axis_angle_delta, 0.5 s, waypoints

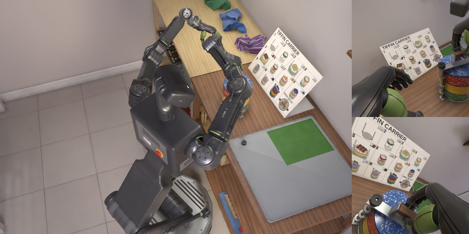R 520 62 1068, 3 -11 -99, 69 -72 10, 13, tips 15 32 124, 24 60 125, 7 60 126, -10 41 58, -21 41 52. L 587 280 1069, -14 -44 -89, -77 62 -18, 60, tips 15 -9 125, 21 -85 125, 4 -84 125, -12 -85 122, -27 -87 109. Base. Camera -470 -662 2286, 38 47 -80, 74 -67 -4

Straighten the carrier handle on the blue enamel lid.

right position: 1.7 -0.9 0.7; rotation: -0.16 0.30 0.94 14.1; gripper: 0.0; thumb: 0.2 1.8 -0.5; index: -0.2 -0.8 -0.3; middle: -0.1 -1.0 -0.4; ring: -0.1 0.2 -0.2; little: 0.0 0.1 -0.2
left position: 0.0 0.0 0.0; rotation: -0.40 -0.92 -0.06 0.4; thumb: 0.0 0.0 0.0; index: 0.0 0.0 0.0; middle: 0.0 0.0 0.0; ring: 0.0 0.0 0.0; little: 0.0 0.0 0.0
base: 0.0 0.0 0.0
